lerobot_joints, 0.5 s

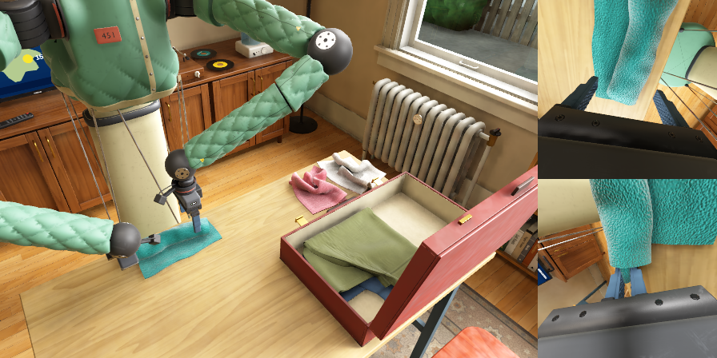R joints 74 46 -119 111 99 -72 -30, 449 -222 41, -59 0 -81, 81 0 -59, 11. L joints 85 20 -129 121 63 -59 19, 460 -6 76, 0 0 -100, -100 2 0, 94. Torso joints 843. Base. Camera 1314 -293 939, -64 44 -63, 56 83 1
{"right_j1.pos": 74.0, "right_j2.pos": 46.3, "right_j3.pos": -119.4, "right_j4.pos": 110.6, "right_j5.pos": 98.5, "right_j6.pos": -72.0, "right_j7.pos": -30.4, "right_grip.pos": 10, "left_j1.pos": 85.3, "left_j2.pos": 20.1, "left_j3.pos": -128.5, "left_j4.pos": 121.2, "left_j5.pos": 62.8, "left_j6.pos": -59.2, "left_j7.pos": 18.8, "left_grip.pos": 85, "t1.pos": 843.3, "forward.pos": 0.0, "left.pos": 0.0, "turn_left.pos": 0.0}

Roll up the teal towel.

{"right_j1.pos": 71.2, "right_j2.pos": 43.1, "right_j3.pos": -119.1, "right_j4.pos": 103.3, "right_j5.pos": 111.3, "right_j6.pos": -79.7, "right_j7.pos": -37.4, "right_grip.pos": 6, "left_j1.pos": 85.2, "left_j2.pos": 20.1, "left_j3.pos": -128.5, "left_j4.pos": 121.2, "left_j5.pos": 62.8, "left_j6.pos": -59.2, "left_j7.pos": 18.8, "left_grip.pos": 85, "t1.pos": 843.8, "forward.pos": 0.0, "left.pos": 0.1, "turn_left.pos": 0.0}
